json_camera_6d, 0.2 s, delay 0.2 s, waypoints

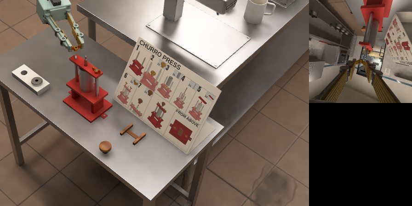R -308 -229 1795, 48 76 -44, 85 -28 45, 36. Camera 1514, 8 -66 -75
{"arm": {"position": [-0.308, -0.229, 1.795], "rotation": [-0.218, 0.588, 0.779, 0.848, -0.281, 0.449], "gripper": 0.036}}

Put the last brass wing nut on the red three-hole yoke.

{"arm": {"position": [-0.318, -0.218, 1.825], "rotation": [-0.068, 0.662, 0.747, 0.865, -0.333, 0.374], "gripper": 0.000}}
